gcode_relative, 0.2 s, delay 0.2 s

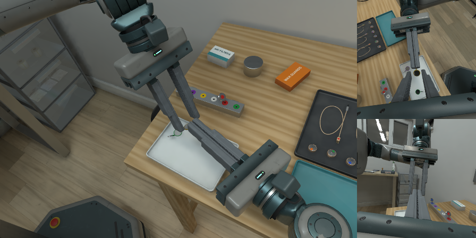R 581 10 147, -43 90 0, 90 43 -5, 1. L 567 40 144, 18 -38 -91, -90 -44 1, 31. Camera 538 -269 572, 3 59 -81, 96 -25 -15

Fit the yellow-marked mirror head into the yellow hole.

T1 G91 G1 X0.4 Y-0.4 Z0.7 A-11.2 B22.1 C-2.1 S0.0
T2 G91 G1 X-1.2 Y0.1 Z15.5 A0.0 B-0.2 C-0.2 S31.4
